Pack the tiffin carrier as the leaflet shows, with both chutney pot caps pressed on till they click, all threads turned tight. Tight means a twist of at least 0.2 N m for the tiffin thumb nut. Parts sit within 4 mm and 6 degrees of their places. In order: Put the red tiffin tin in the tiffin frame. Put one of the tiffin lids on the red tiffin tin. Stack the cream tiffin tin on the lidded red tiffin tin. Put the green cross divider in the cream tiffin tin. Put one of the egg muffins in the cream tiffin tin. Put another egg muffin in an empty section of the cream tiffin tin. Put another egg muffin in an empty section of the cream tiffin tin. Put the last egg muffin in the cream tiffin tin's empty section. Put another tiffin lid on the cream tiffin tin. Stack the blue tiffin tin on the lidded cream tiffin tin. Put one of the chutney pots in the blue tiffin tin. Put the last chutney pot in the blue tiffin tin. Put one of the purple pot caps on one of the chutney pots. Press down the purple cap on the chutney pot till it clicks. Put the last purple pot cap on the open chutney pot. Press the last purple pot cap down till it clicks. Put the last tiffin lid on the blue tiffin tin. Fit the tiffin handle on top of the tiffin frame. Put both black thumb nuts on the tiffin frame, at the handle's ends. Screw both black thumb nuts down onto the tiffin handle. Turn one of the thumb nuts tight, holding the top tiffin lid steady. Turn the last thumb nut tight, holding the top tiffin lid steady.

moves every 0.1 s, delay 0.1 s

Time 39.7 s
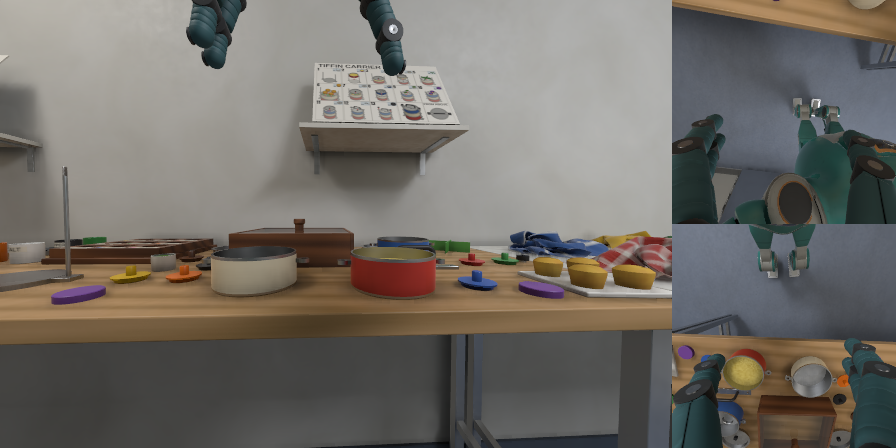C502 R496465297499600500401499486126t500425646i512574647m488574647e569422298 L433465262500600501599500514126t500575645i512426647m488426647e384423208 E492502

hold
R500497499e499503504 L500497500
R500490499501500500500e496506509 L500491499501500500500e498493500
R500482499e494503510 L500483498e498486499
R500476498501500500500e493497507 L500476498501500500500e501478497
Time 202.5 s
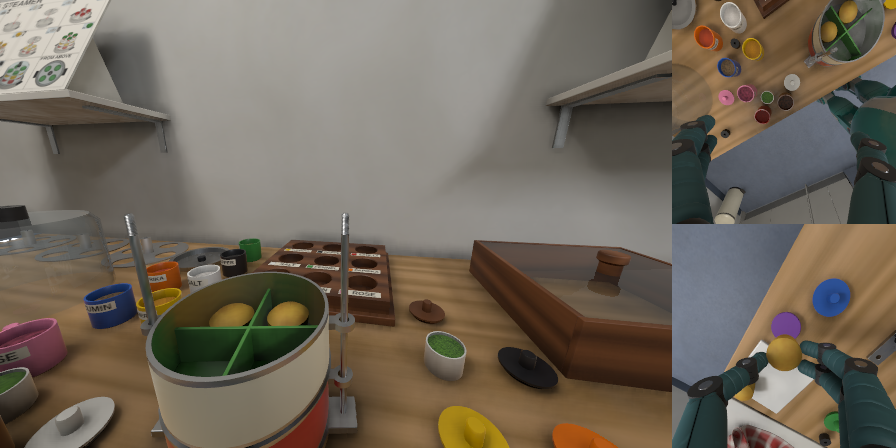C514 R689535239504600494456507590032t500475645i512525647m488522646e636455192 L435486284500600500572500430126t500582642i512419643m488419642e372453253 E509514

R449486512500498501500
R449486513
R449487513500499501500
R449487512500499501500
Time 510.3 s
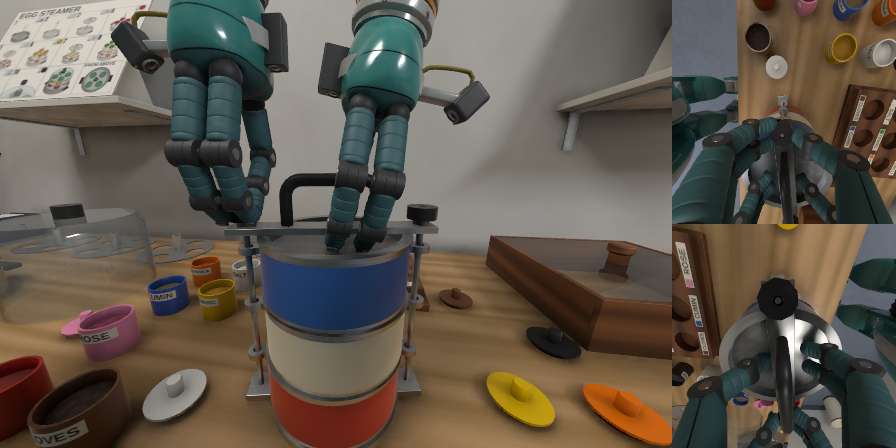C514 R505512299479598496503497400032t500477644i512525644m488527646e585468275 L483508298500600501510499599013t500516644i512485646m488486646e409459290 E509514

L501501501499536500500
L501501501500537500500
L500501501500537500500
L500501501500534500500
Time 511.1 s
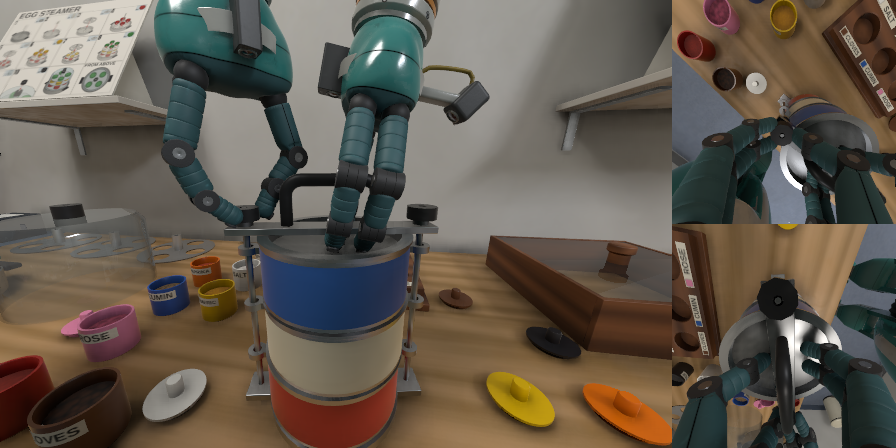C514 R505512299479598496503497400032t500477644i512525644m488527646e585468275 L483508298500600501580500560013t500516644i512485646m488486646e410462291 E509514

hold
hold
hold
hold
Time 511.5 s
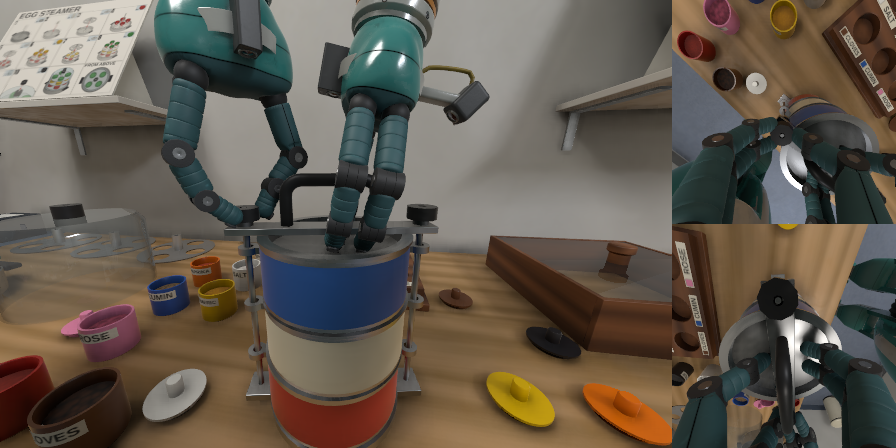C514 R505512299479598496503497400032t500477644i512525644m488527646e585468275 L483508298500600501580500560013t500516644i512485646m488486646e410462291 E509514

hold
L499501501499503500500t500478489i500519492m500518492
L499501501499500500500t500489496i500509497m500508497
L499501502500480500500t500501500i500499500m500499500
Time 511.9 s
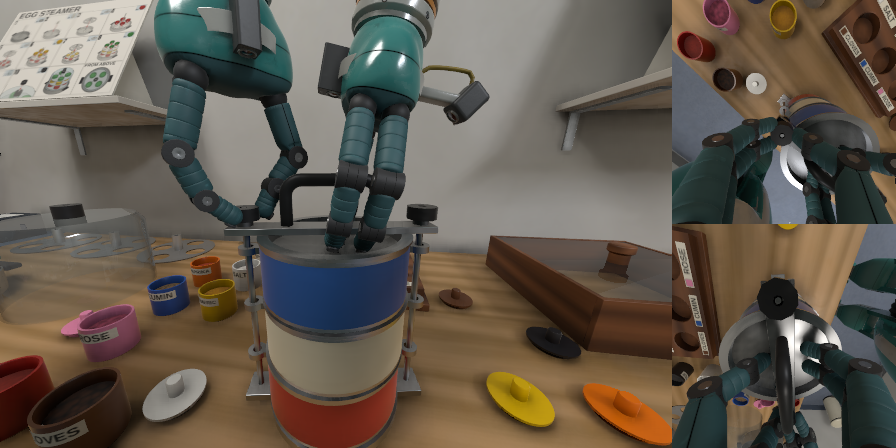C514 R505512299479598496503497400032t500477644i512525644m488527646e585468275 L483508298500600501581500559013t500516644i512485646m488486646e410462291 E509514

L498501502501458500500t500502500i500498500m500498500
L498502502501447500500t500502500i500497500m500498500e497491497
L499501501501445500500t500503499i500495500m500498499
L500500501501445499500
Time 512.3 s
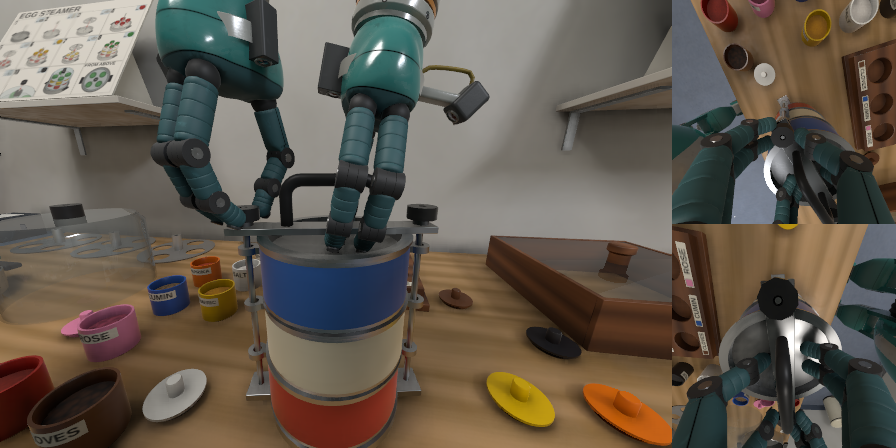C514 R505512299479598496503497400032t500477644i512525644m488527646e585468275 L483508298500600501541500591020t500520645i512483646m488482647e410460290 E509514

L500501501501445499500t500501500
L499501501500445500500i500498500m500498500
L499500501500448500500t500501501
L499500501500467500500m500498501
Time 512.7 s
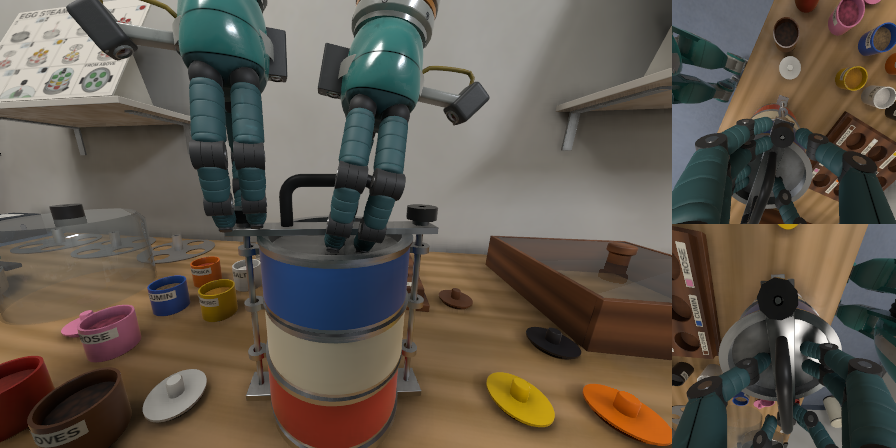C514 R505512299479598496503497400032t500477644i512525644m488527646e585469275 L483508298500600501460499592024t500521645i512479646m488481646e409457289 E509514

hold
hold
Lt500501500
hold
L500501502500500500500t500497500i500504500m500504500
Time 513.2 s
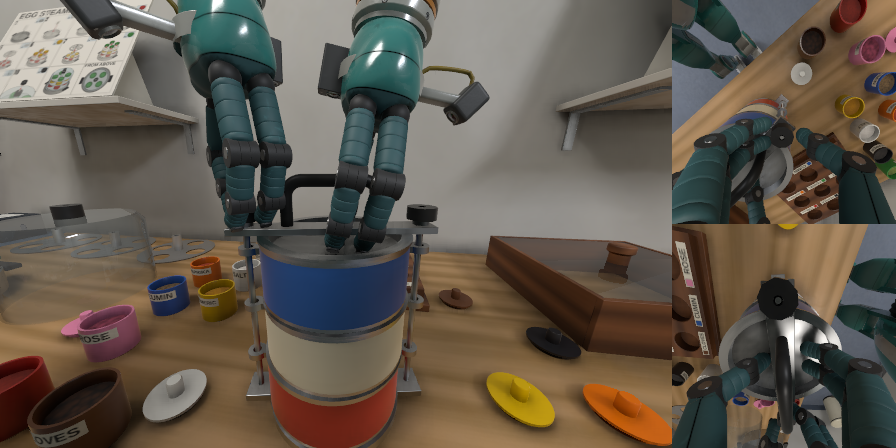C514 R505512299479598496503497400032t500477644i512525644m488527646e585469275 L482508298500600500436500577027t500522645i512479646m488479647e409457289 E509514

L501500502500498500500t500496500m500505500
L502500501500496500500t500496500i500504500m500505500
Lt500496500i500504500m500505500
L500500501t500496500i500504500m500505500
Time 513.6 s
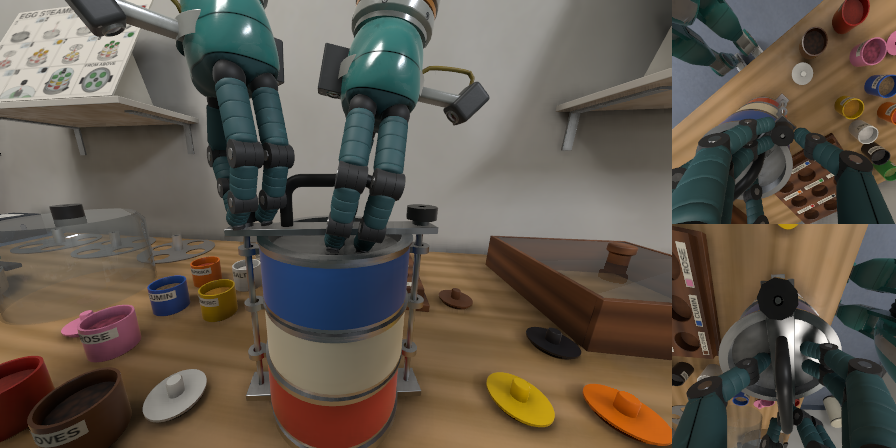C514 R505512299479598496503497400032t500477644i512525644m488527646e585468275 L483508298500600501433500574019t500519645i512482646m488483647e409456289 E509514

Lt500499500i500501500m500501500
L500500501500503500500t500490496i500507497m500508497
L500501502499516500500t500480490i500515493m500516492
L501501502499529500500t500473485i500521490m500522489
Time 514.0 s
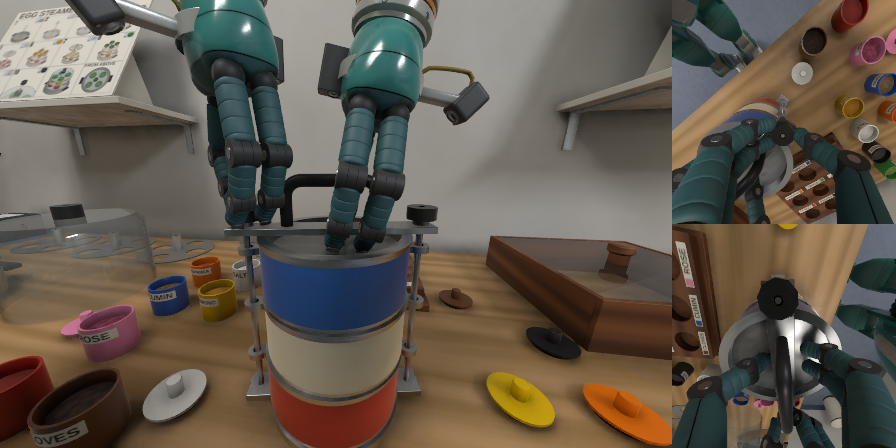C514 R505512299479598496503497400032t500477644i512525644m488527646e585469275 L483508298500600501437499577016t500517645i512484646m488485647e409456289 E509514

L501500501499535500500t500474486i500520491m500521490
L501500501500537500500e500501501
L501499501500538500500m500520491
L501499501499535500500t500475487
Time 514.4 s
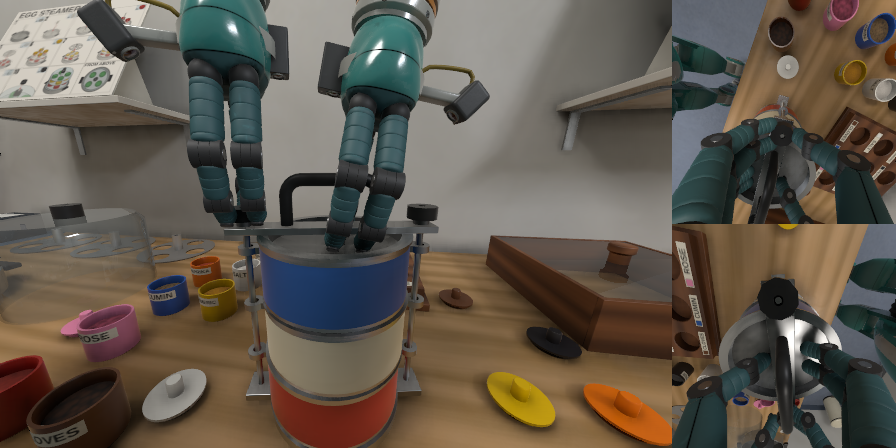C514 R505512299479598496503497400032t500477644i512525644m488527646e585468275 L483508298500600501484499599014t500516644i512485646m488486646e409458289 E509514

L501500501499522500500
Li500522491m500519492
L498500501500502500500i500523490m500516493
L498500501
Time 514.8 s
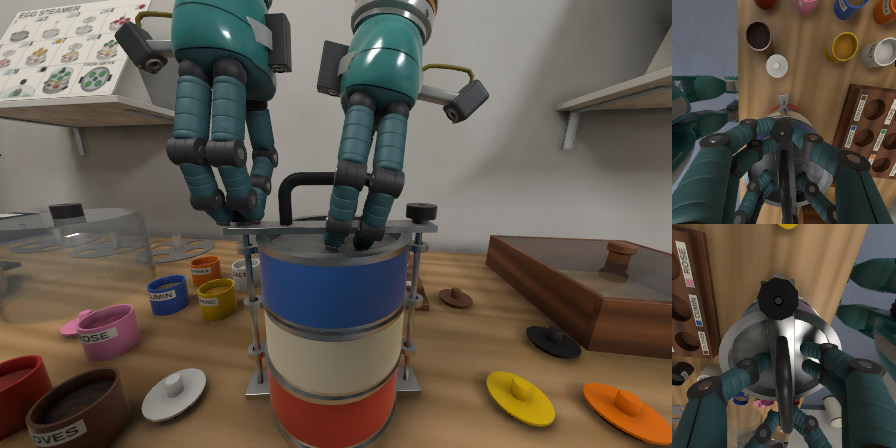C514 R505512299479598496503497400032t500477644i512525644m488527646e585468275 L484508298500600500510500599013t500516644i512483646m488489645e410459290 E509514

hold
L498500501500502500500
L498500501500512500500
L498500501500523500500
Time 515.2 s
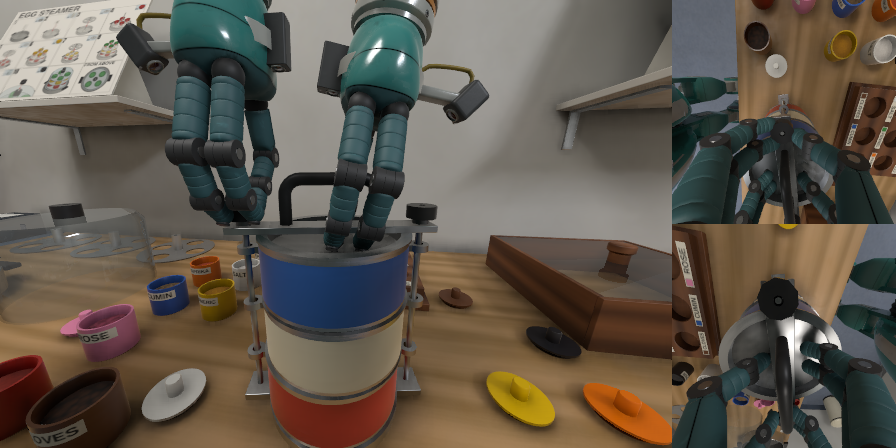C514 R505512299479598496503497400032t500477644i512525644m488527646e585468275 L484508298501600500515500599013t500516644i512483646m488489645e410459290 E509514

L498500501500527500500
L498500502500525501500i500525489m500512494
L497500502500515501500
Li500528488m500509495
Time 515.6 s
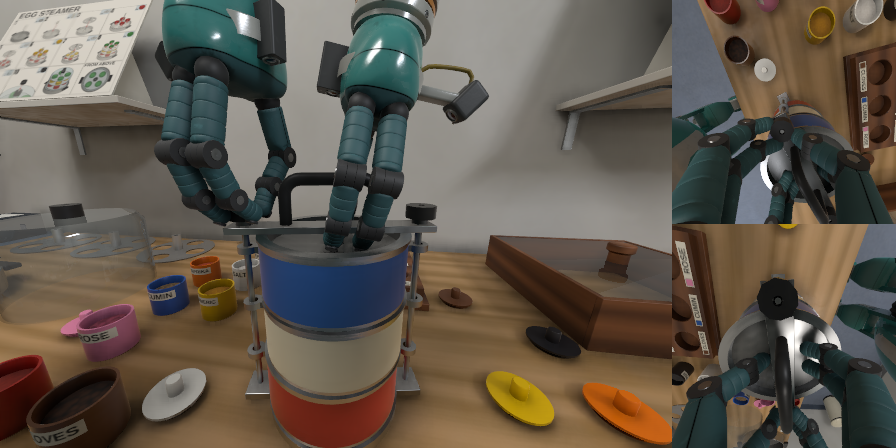C514 R505512299479598497503497400032t500476644i512525644m488527646e585468275 L484508298500600501548499588012t500515644i512481646m488493644e410460290 E509514

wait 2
Rt500499501i500500502m500497500 Lt500482492i500520492m500506497
Rt500502500i500498501m500495499 Lt500495498i500506498m500502499
Rt500504500i500496501m500494499 Lt500501500i500499500m500499500
Rt500503500i500497501 Lt500502500i500498500m500497500
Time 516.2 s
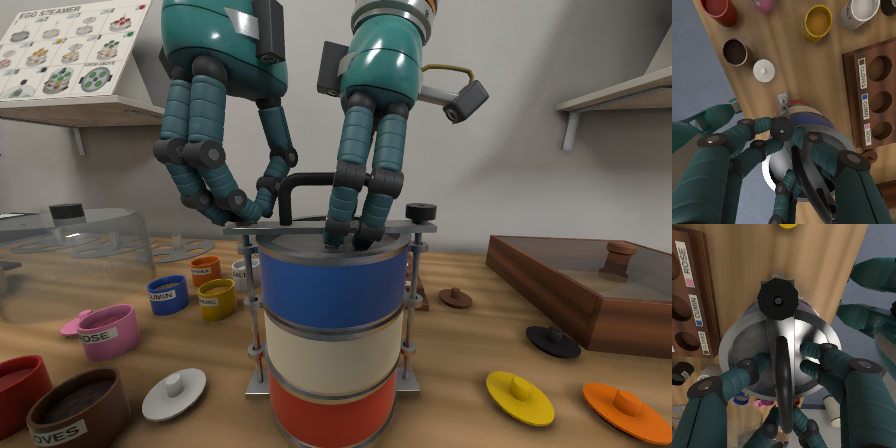C514 R505512299479598497503497400031t500477644i512525644m488524646e585468275 L484508298500600501549499587013t500516644i512480647m488493644e410460290 E509514

Rt500501500i500498501m500499500 Lt500503500i500497500m500496500
Rt500499501m500501501 Lt500504500i500496500m500494500
Rt500498501i500499502m500502501 Lt500511500i500491499m500481501
Rt500497501i500500502m500502501 Lt500509501i500495500m500477502
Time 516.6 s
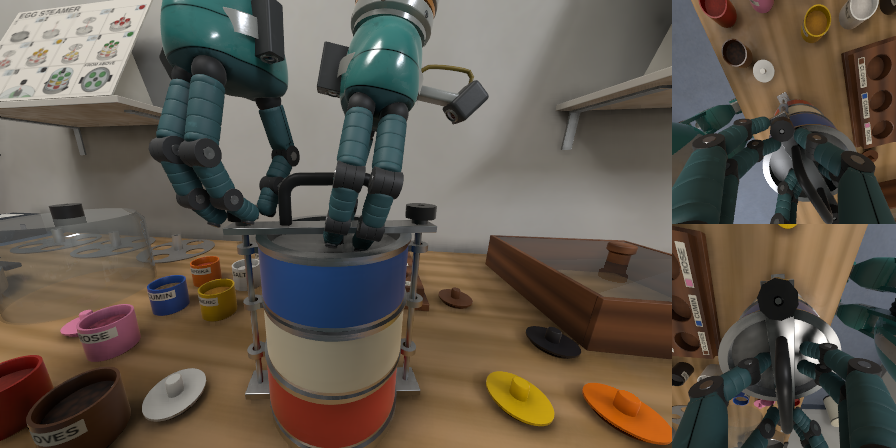C514 R505512299479598496503497400028t500478644i512525644m488522646e585468275 L484508298500600501550499587022t500521645i512476647m488488645e410460290 E509514

Rm500502500 L499501502499500500500
Rt500496501 Lm500495501
R501509501 Lt500501500m500501500
R501504502i500501502m500501500 Lm500503500
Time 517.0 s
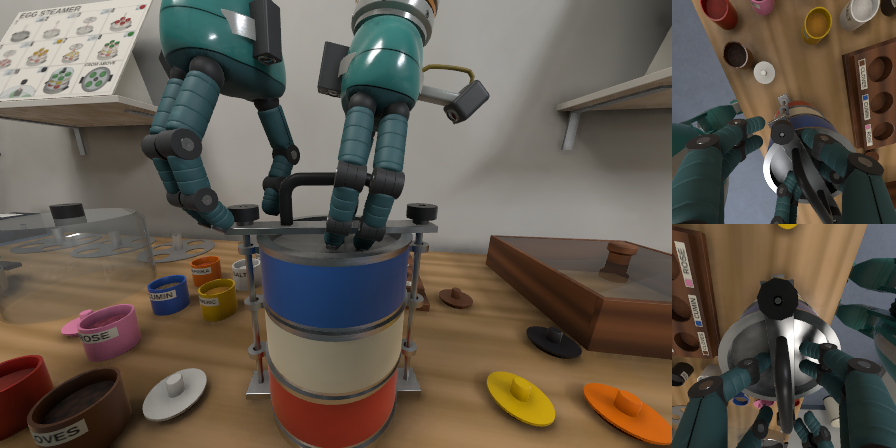C514 R505512299479598496503497400030t500478644i512524644m488524646e585468275 L484508298500600500550500587041t500528645i512471647m488469646e410461290 E509514

R502498502500501500500
R504492502500501499500t500497501 L499500501
R507487501501500498500t500498501i500501501m500501500 L499499501500496500500
R515489500502500494500e504485496 L499500500500483500500
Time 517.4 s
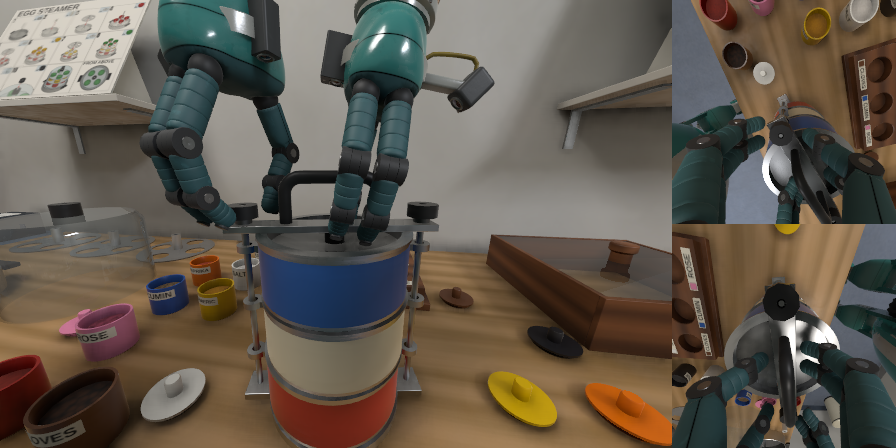C514 R506509300481598496502496400034t500474645i512526646m488525646e585467275 L483507298500600500549500587040t500529645i512472647m488472646e410460290 E509514

R523494500502500491500e506485495 L499501500500470500500
R527498501501500490500e507489496 L499502501501465500500
R527500502501500490500 L501502501500468500500
R520501502501500492500 L506501500499481498500
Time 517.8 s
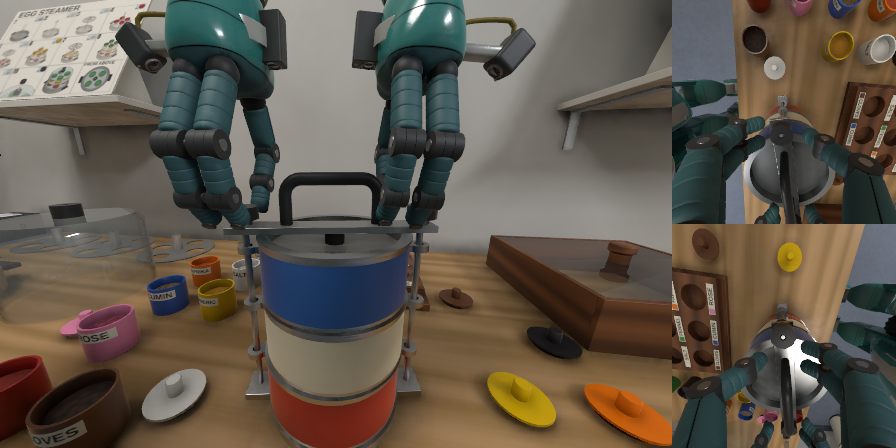C514 R516507300493600499502499400036t500473645i512526647m488526646e588461273 L483508299500600501508499600040t500529645i512472647m488472646e409459289 E509514

R512500501501496495500 L514500500499494495500
R505501500500481497500 L523502500499499491500
R501501500500466499500 L529504501498500488500
R499501500500459500500 L527505501498500489500
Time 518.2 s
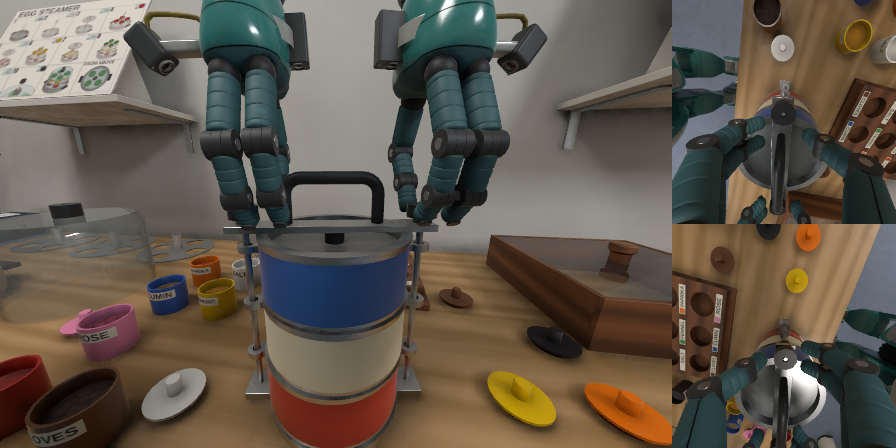C514 R521506300500600500521500402036t500473645i512526647m488526646e589460273 L491508298510599499497501600040t500529645i512472647m488472646e411460290 E509514

R499501500500458500500e499503501 L521507500499500491500
R499501500500459500500 L512510499
R499501499499463500500 L504512499
R500501499499477500500 L501511500500500499500
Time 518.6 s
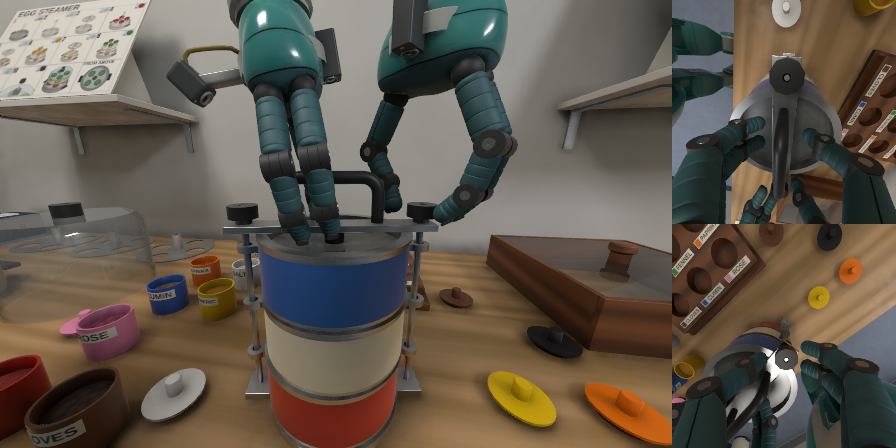C514 R521506300500600500574500433036t500473645i512526647m488526646e589462273 L499511298520598497498503600040t500529645i512472647m488472646e413464292 E509514

L500510501
L500511501
R500501501 L501513501
Li500501501
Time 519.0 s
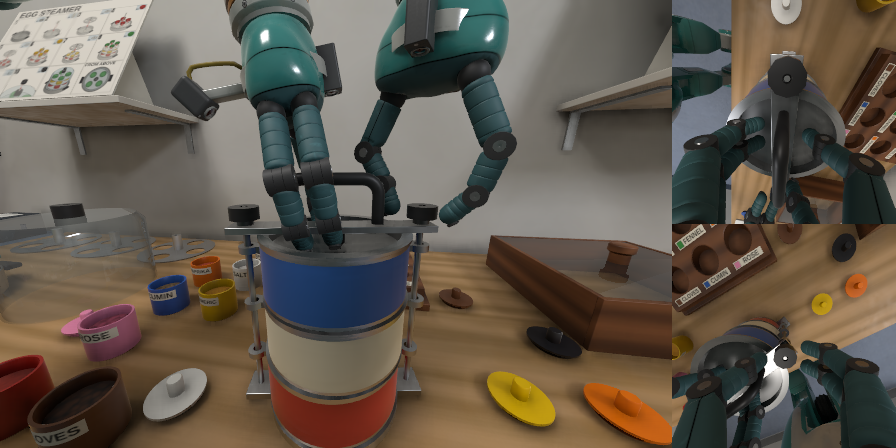C514 R521507300500600500582500443036t500473645i512526647m488526646e589463273 L499512299522598498498503600040t500529645i512471646m488472646e413466292 E509514

Li500500501
L500513500t500497500i500502501m500503500
Lt500493499i500505500m500506499
Lt500490498i500508500m500508498
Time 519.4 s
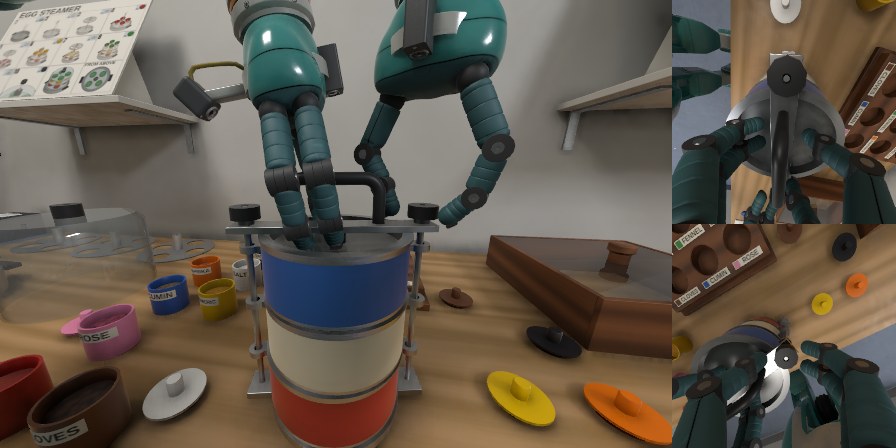C514 R521507300500600500582500443036t500473645i512526647m488526646e589463273 L499512299521598498498503600039t500528644i512471645m488473646e413466292 E509514

hold
R500499502 Lt500495500m500502500
R500499503 Lt500500501i500505502
Lt500501501i500504502m500499501
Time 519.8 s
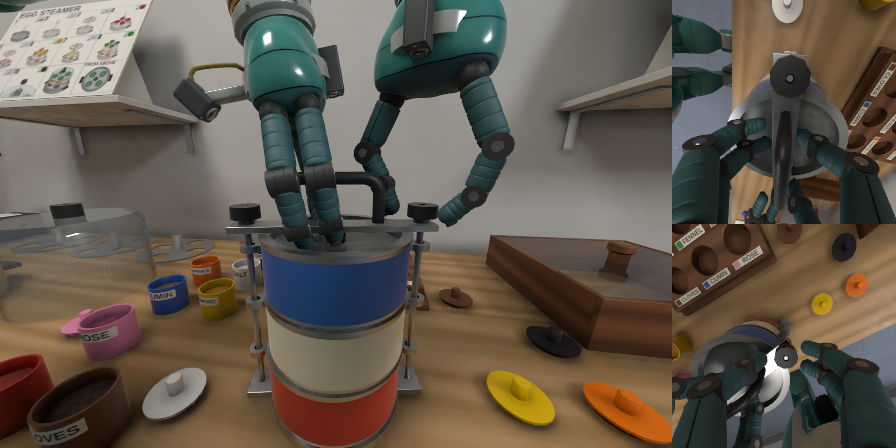C514 R521507300500600500582500443036t500473645i512526647m488526646e589463274 L499513298521598497498504600027t500520643i512473644m488479645e413466292 E509514

Lt500502502i500503502m500499501
Lt500503502m500499501
Lt500504502i500502502m500498501
Lm500499500
Rt500502500i500498500m500499500 Li500501502m500499500
R501500501t500505500i500494500m500496500
R502501501 Lm500499500
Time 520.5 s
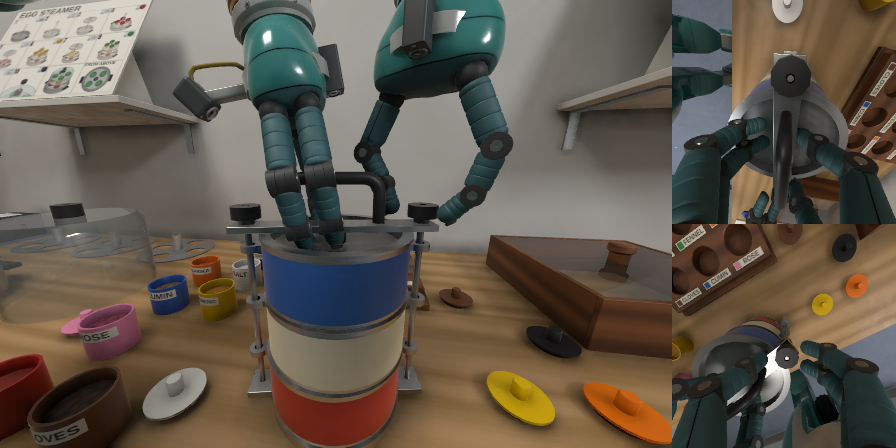C514 R521507300500600500582500443034t500474645i512525647m488525646e588463274 L499512298521598497498503600029t500521644i512473644m488477646e413466292 E509514

R502501501t500505500i500494500m500496500 Lt500505502
Rt500505500i500494500m500496500
Rt500505500i500494500m500496500
Rt500505500i500494500m500496500
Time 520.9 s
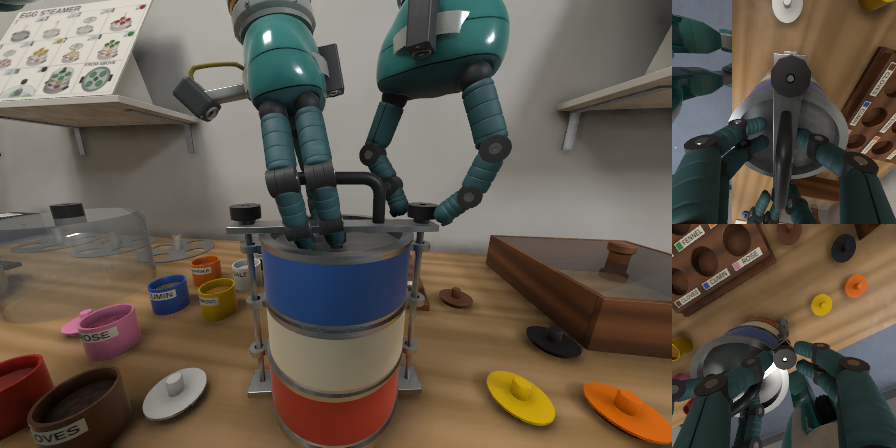C514 R521507300500600500582500443022t500480645i512518647m488520646e589463273 L499512298521598497498503600029t500521644i512474644m488476646e413466292 E509514

Rt500499500i500499499m500496500
Rm500496500
R500501502500511500500t500499499m500496500
R500500502500526500500i500499500m500496500
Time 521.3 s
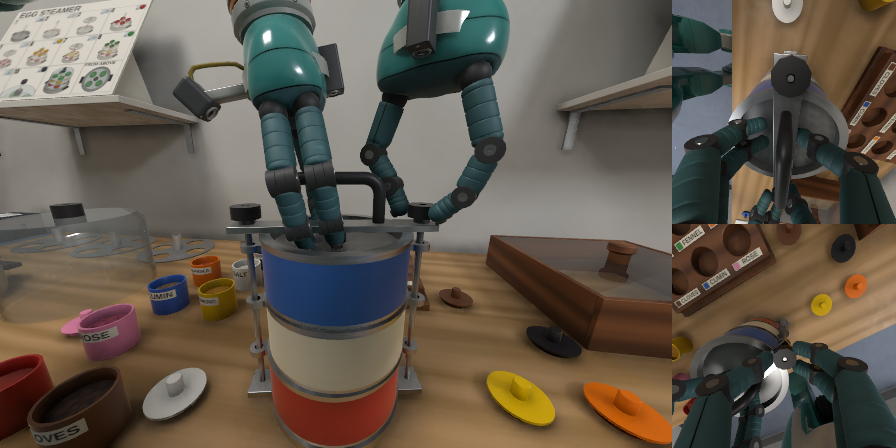C514 R521507300500600500581500441019t500480646i512517647m488516646e589463273 L499512298521598497498503600029t500521644i512474644m488476646e413466292 E509514

R501500502500535500500t500507498i500495499m500496499e502494498
R501500502501537500500t500518493i500487495m500488495
R500500502501537500500t500527487i500480491m500480490
R500501501500536500500t500527486i500481491m500477489
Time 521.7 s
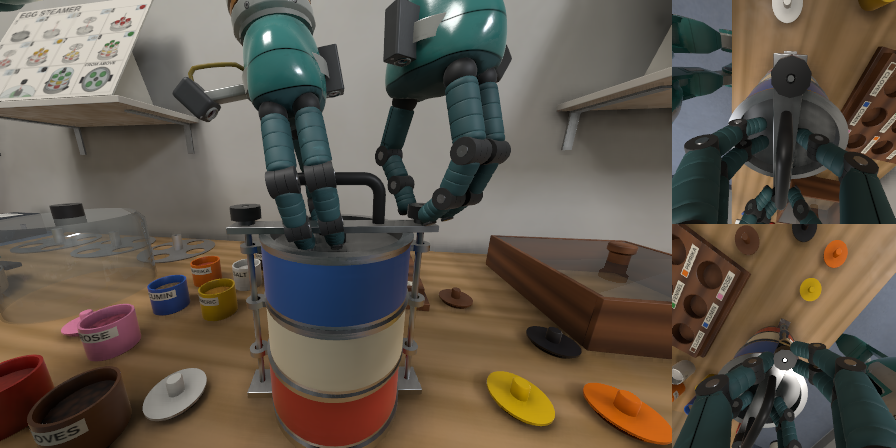C514 R522507301500600501542500409016t500482645i512514646m488516647e589461273 L499513298522598497498503600029t500521644i512474644m488476646e413466292 E509514

R500500501500526500500t500526487m500476489
R500500501500511500500m500477490
hold
hold
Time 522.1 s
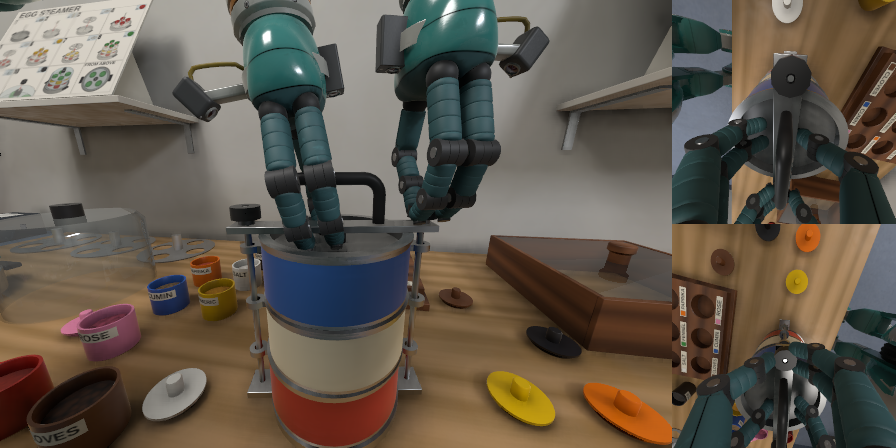C514 R522507301500600501513501401014t500483644i512513645m488515646e590461273 L499513298521598497498503600029t500521644i512474644m488476646e413466292 E509514

hold
hold
R500500501500515500500
R501500501500531500500e501494498
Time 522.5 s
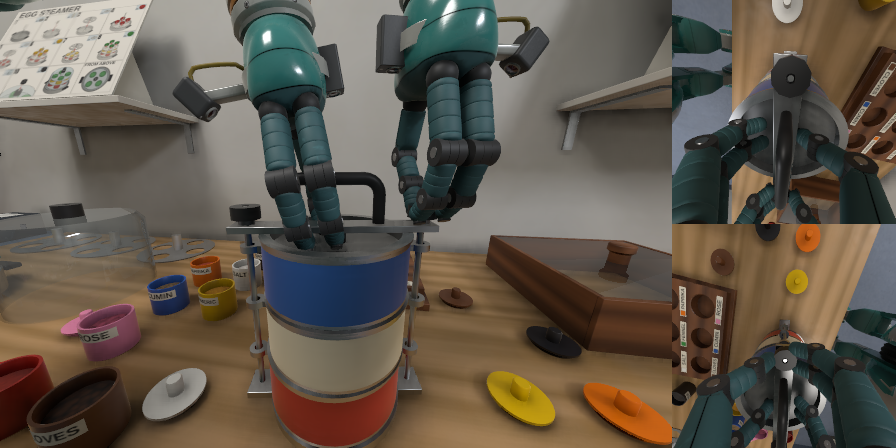C514 R522507301500600500510500401014t500483644i512513645m488515646e590461273 L499513298521598497498503600029t500521644i512474644m488476646e413466292 E509514

R501500501500536500500
R500500501500536500500
R500500501500536500500
R501500501500534500500
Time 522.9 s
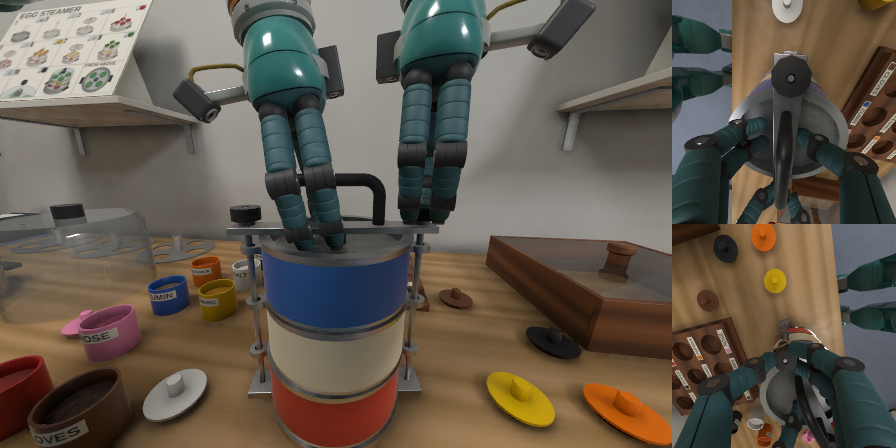C514 R522507300500600500459500409013t500484644i512513645m488515646e590459272 L499513298521598497498503600029t500521644i512474644m488476646e413466292 E509514

R500500501500521500500
hold
R500500502
R500500502500501500500
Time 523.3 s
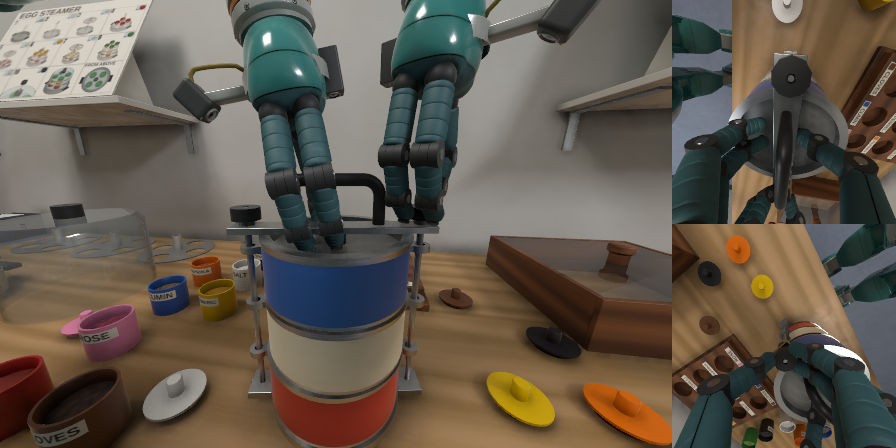C514 R522507300500600500437500422013t500484644i512513645m488516646e590459272 L499513298521598497498503600029t500521644i512474644m488476646e413466292 E509514

hold
Ri500484493m500476489
hold
hold
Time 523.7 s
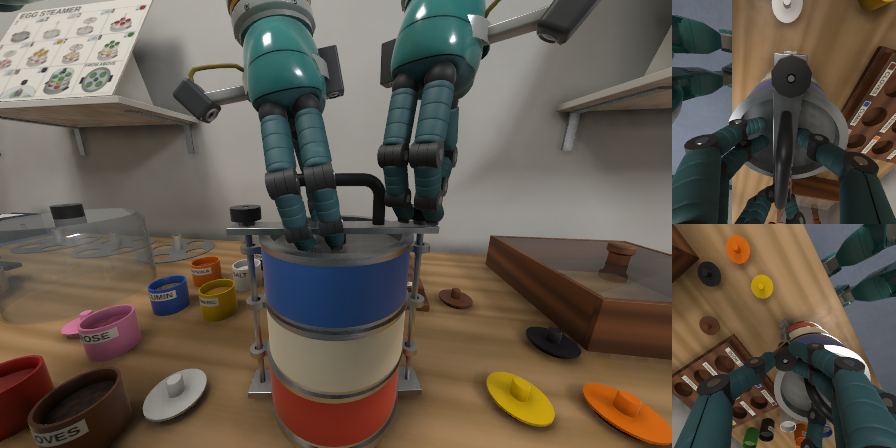C514 R522507300500600500437500422013t500484644i512513645m488516646e590459272 L499513298521598497498503600029t500521644i512474644m488476646e413466292 E509514

hold
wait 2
R500501502t500524488i500484494m500477490
R499501503500502500500t500512495i500492497m500489496
R499500503500500500500t500499500i500500499m500500501
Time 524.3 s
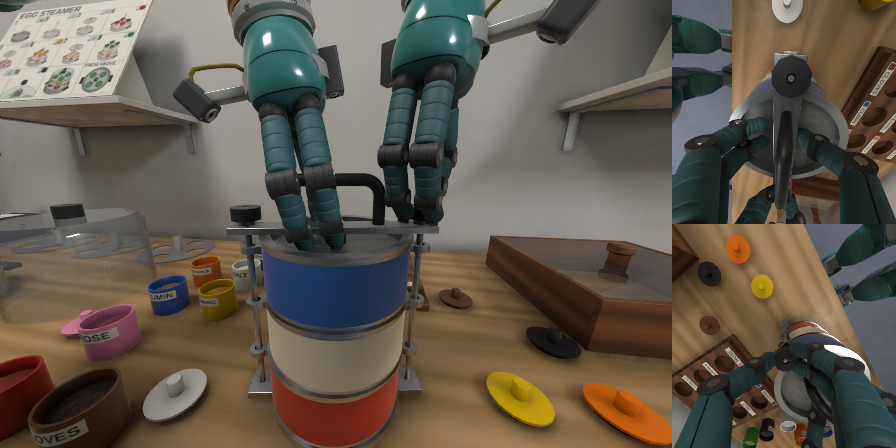C514 R522507301500600500437500423014t500484644i512513645m488516646e590459272 L499513298521598497498503600029t500521644i512474644m488476646e413466292 E509514

R499501503500480500500t500498500i500501500m500501500e499499501
R498501503500458500500t500497500i500502500m500502500
R498501503499448500500t500497500i500503500m500503499
R499501502499445500500
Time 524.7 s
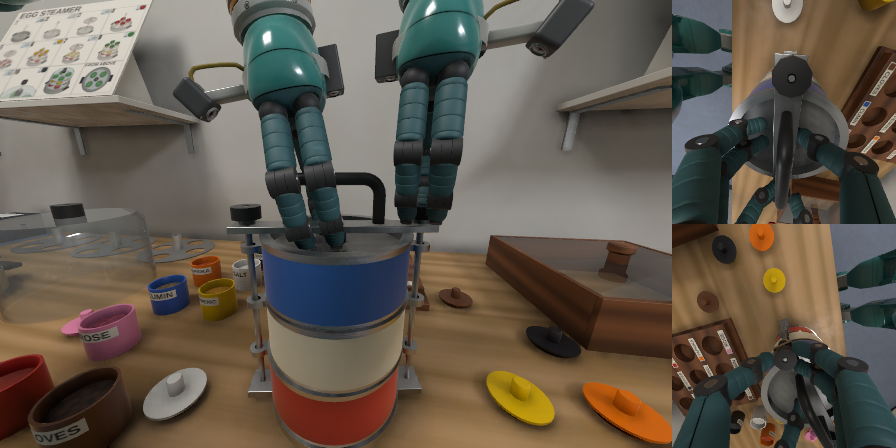C514 R521507301500600501472500404021t500480645i512517646m488518647e590459272 L499512298522598497498503600029t500521644i512474644m488476646e413466292 E509514

R499501502500445500500t500500499e499504501
R499501501500445500500t500501500i500499499
R499501501500446500500
R500501501499449500500
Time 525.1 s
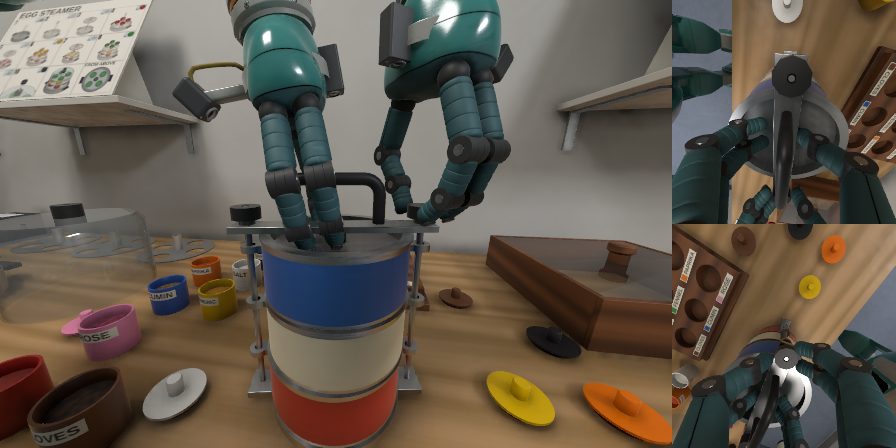C514 R521507301500600500552500415023t500480644i512519646m488520646e589461273 L499513298522598497498503600029t500521644i512474644m488476646e413466292 E509514

R500500501500468500500i500498499
R500501501500489500500
Ri500499500
Ri500499500
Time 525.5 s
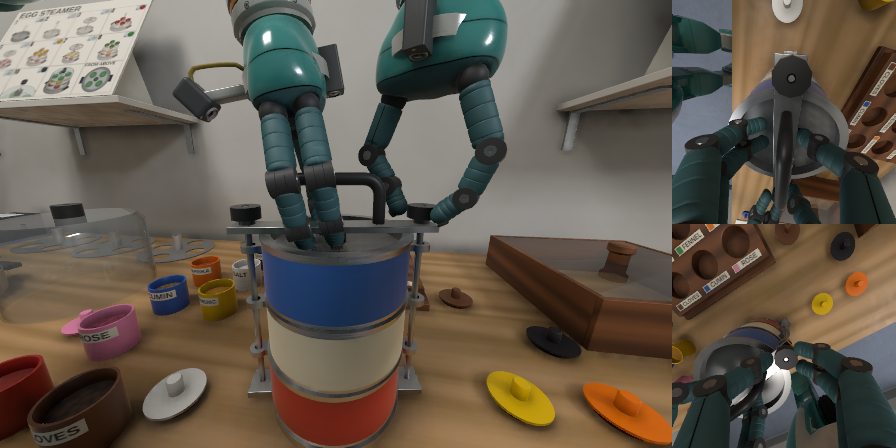C514 R521507301500600500580500440022t500480645i512518645m488520646e589463273 L499513298521598497498503600029t500521644i512474645m488476646e413466292 E509514

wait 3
Ri500498500
hold
hold
Rt500499501i500501501
R500501502500498500500t500503501i500502501m500496500
R500501502500496500500i500502501
Rt500505500m500496500
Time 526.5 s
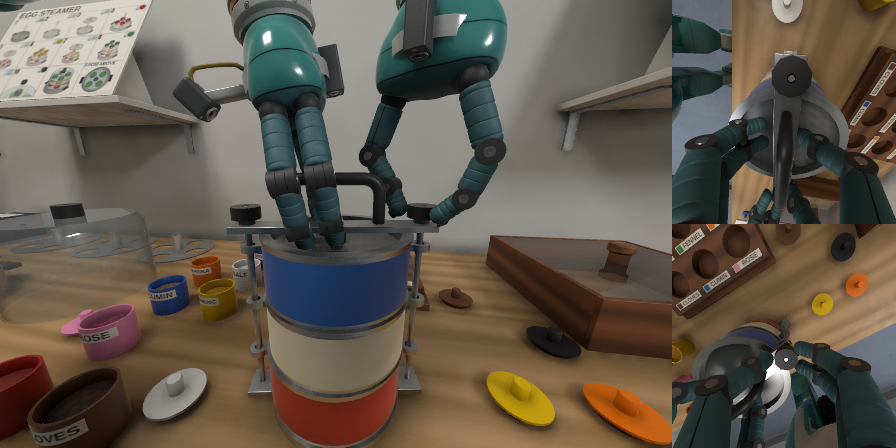C514 R521507301500600500581500442021t500481646i512519646m488519646e589463273 L499513298522598497498503600029t500521644i512474645m488476646e413466292 E509514

Rt500505500m500501500
Rt500508497i500494498m500494498
R501501501499502500500t500513494i500490496m500489496
R501501501499515500500i500490497
R501500501500530500500t500514494i500490497m500488496e501494499
